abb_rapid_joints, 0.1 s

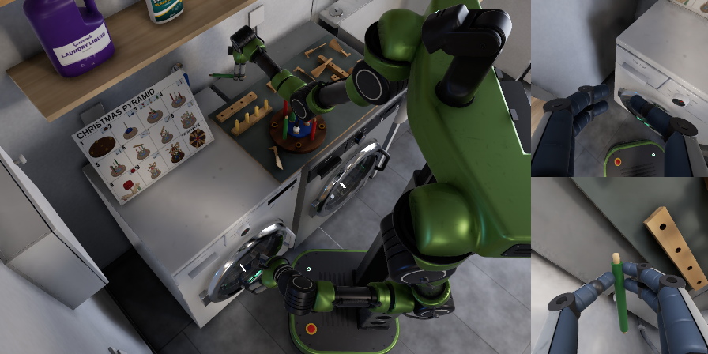R joints 50 31 68 -16 -66 -141, 480 -707 927, 11 8 -99, -10 99 7, 8, tips 0 -14 144, 12 11 146, -12 11 146. L joints 3 -29 132 52 -77 57, 416 128 974, 69 -15 -71, -21 -98 0, 26, tips 0 22 145, 12 -21 147, -12 -21 146. Torso joints 699. Base. Camera 373 524 2198, -1 -51 -86, -100 -1 1
T_ROB_R: MoveAbsJ [49.9,30.6,68.5,-16.1,-66.3,-140.5], vmax, fine, tool0;
T_ROB_R: g_MoveTo 8.1;
T_ROB_R: Set_thumb [0.0,-14.0,144.1];
T_ROB_R: Set_index [11.5,11.1,146.4];
T_ROB_R: Set_middle [-11.5,11.2,146.0];
T_ROB_L: MoveAbsJ [3.1,-28.7,131.5,51.5,-77.1,57.2], vmax, fine, tool0;
T_ROB_L: g_MoveTo 25.9;
T_ROB_L: Set_thumb [0.0,22.0,145.1];
T_ROB_L: Set_index [11.5,-21.0,147.0];
T_ROB_L: Set_middle [-11.5,-21.1,146.5];
Set_torso [698.8];
Set_base [0.0,0.0,0.0];

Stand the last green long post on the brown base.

T_ROB_R: MoveAbsJ [54.6,28.6,78.1,-6.0,-78.4,-131.6], vmax, fine, tool0;
T_ROB_R: g_MoveTo 0.0;
T_ROB_R: Set_thumb [0.0,-0.2,138.2];
T_ROB_R: Set_index [11.5,-1.8,141.1];
T_ROB_R: Set_middle [-11.5,-0.9,141.0];
T_ROB_L: g_MoveTo 25.5;
T_ROB_L: Set_index [11.5,-20.2,147.0];
T_ROB_L: Set_middle [-11.5,-20.4,146.5];
Set_base [0.0,0.1,0.0];
